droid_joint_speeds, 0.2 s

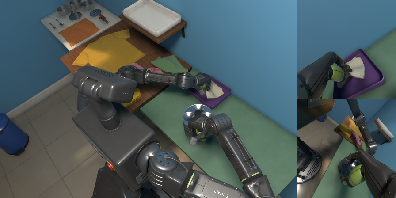R joints 70 73 -62 141 102 -64 -15, 280 -156 223, -1 -1 -100, 16 99 -1, 41, tips 15 19 124, 24 75 125, 6 74 126, -10 40 66, -21 39 60. L joints 61 24 -78 85 19 -61 67, 611 57 65, 22 -3 -98, -97 9 -22, 0, tips 11 -37 125, 23 -45 124, 7 -51 126, -10 -43 56, -22 -42 51. Torso joints 441. Base. Camera -121 -529 1182, 33 55 -77, 72 -67 -18

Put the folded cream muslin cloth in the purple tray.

[0.00, 0.00, 0.00, 0.00, 0.00, 0.00, 0.00, 0.58, 0.000, 0.000, 0.000, 0.000, 0.000, 0.000, 0.000, 0.000, 0.000, 0.000, 0.000, 0.000, 0.000, 0.000, 0.000, -0.07, 0.00, -0.01, 0.01, 0.20, -0.09, -0.09, 1.00, 0.000, 0.000, 0.000, 0.000, 0.000, 0.000, 0.000, 0.000, 0.000, 0.000, 0.000, 0.000, 0.000, 0.000, 0.000, 0.000, 0.000, 0.000, 0.00]
